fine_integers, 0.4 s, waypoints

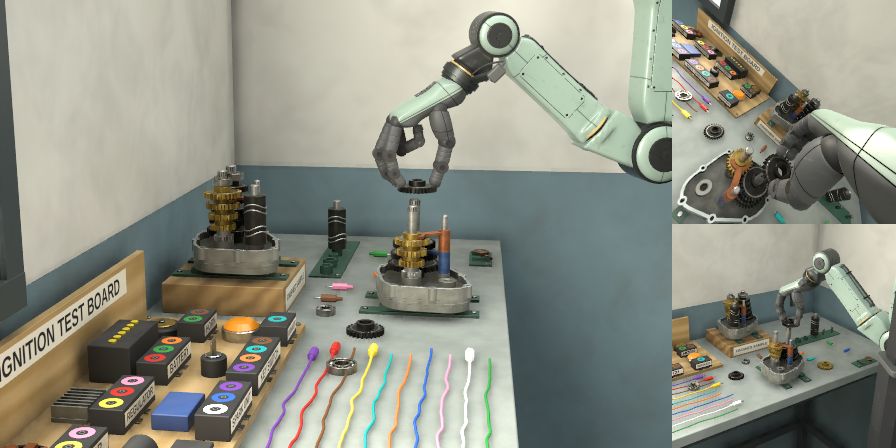R 370 279 211, 0 0 -100, 80 60 0, 41, tips 18 25 148, 30 83 149, 8 89 150, -13 52 67. Base. Camera -426 1607 457, 57 -79 -21, -81 -59 0
37010,27900,21064,14008,28095,60,4148,1838,2542,14817,3022,8316,14895,790,8882,14981,-1341,5221,6747,0,0,0

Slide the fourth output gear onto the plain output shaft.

36924,28314,20738,13997,28150,72,2692,2365,6613,13351,2817,6630,14377,699,6724,14119,-1340,5229,6749,-12,0,-1
